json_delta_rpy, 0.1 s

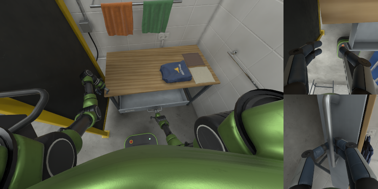R 416 -212 718, 85 -1 -53, 53 0 85, 0, tips 0 -3 142, 12 -1 144, -12 0 143. L 591 299 939, -12 7 -99, -15 -99 -6, 45, tips 0 32 146, 12 -31 147, -12 -31 146. Base. Head -8 62. Camera 98 -9 1749, 46 -6 -88, -14 -99 0

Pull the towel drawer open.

{"right": {"position": {"x": -3.1, "y": -0.1, "z": 0.2}}}
